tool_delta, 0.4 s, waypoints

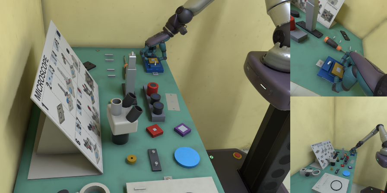R 96 613 1109, 1 99 -12, -99 -1 -16, 29, tips 16 16 107, 16 77 108, 6 43 73, -10 40 64, -21 39 57. Base. Camera 637, 6 59 81, 99 -10 0

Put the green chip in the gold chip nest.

R500501491500500500495t501505500i501494500m500500500r500500502l501500502 B500500500
